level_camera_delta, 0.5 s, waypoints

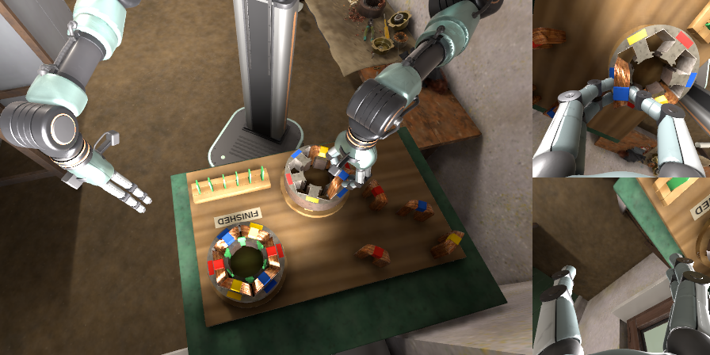R -339 576 260, 0 100 0, 90 0 -43, 126, tips 0 -75 146, 12 74 147, -12 74 147. L 182 591 306, 2 100 -1, -69 2 72, 16, tips 0 17 145, 12 -16 147, -12 -16 147. Base. Camera 756, 0 89 45, 100 0 0

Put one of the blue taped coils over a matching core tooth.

R500500500500500500500 L500538500499500501485t500489496i500509497m500508497 B500500500
